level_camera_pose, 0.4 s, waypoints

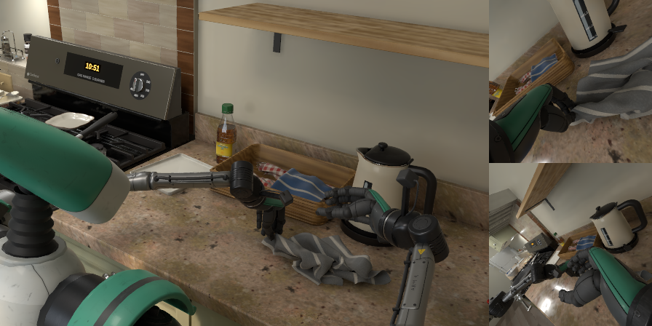R 184 491 889, -89 26 37, 39 1 92, 50, tips 15 14 125, 21 79 126, 4 79 126, -12 80 122, -28 81 109. L 97 692 1080, 6 100 -1, -55 3 -83, 0, tips 15 -46 122, 22 -58 125, 4 -55 124, -13 -53 122, -27 -55 110. Base. Camera 1638, 2 42 91, 100 -4 0
R546623472411526537539501592050t500500500i500500500m500500500r500500500l500500500 L524673520506600499445503417000t500500500i500500500m500500500r500500500l500500500 B500500500

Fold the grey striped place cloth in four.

L524669520t502489495i499510496m500501499r500501500l500501500
